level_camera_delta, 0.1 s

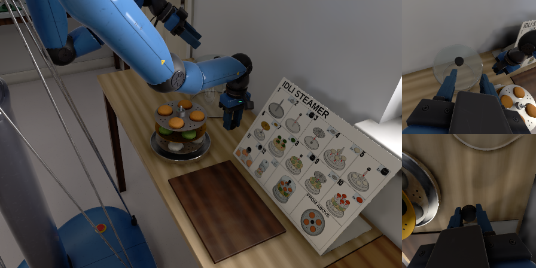R 142 681 913, 0 100 0, 84 0 55, 31. L 7 461 1095, 76 65 -3, -3 0 -100, 52. Base. Camera 744, 3 63 78, 100 -5 0

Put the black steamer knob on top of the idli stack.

R500482500500500500489 L500484500500500500500 B500500500
